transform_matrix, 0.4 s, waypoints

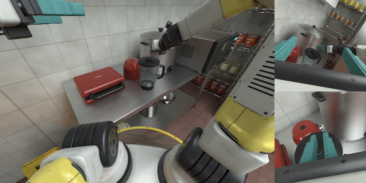R 646 -5 283, 80 32 -51, 37 -93 -1, 16. L 281 247 490, 90 -43 -7, -41 -89 19, 110. Camera -53 11 513, 77 10 -63, 12 -99 0
right matrix: 0.481 0.367 0.796 0.646 0.179 -0.930 0.321 -0.005 0.858 -0.012 -0.513 0.283; gripper: 0.016
left matrix: 0.147 -0.413 0.899 0.281 0.145 -0.890 -0.432 0.247 0.978 0.194 -0.071 0.490; gripper: 0.110

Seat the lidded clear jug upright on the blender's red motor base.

right matrix: 0.531 0.344 0.774 0.650 0.194 -0.939 0.284 0.018 0.825 -0.001 -0.565 0.281
left matrix: 0.146 -0.414 0.898 0.281 0.145 -0.889 -0.434 0.247 0.979 0.193 -0.070 0.490
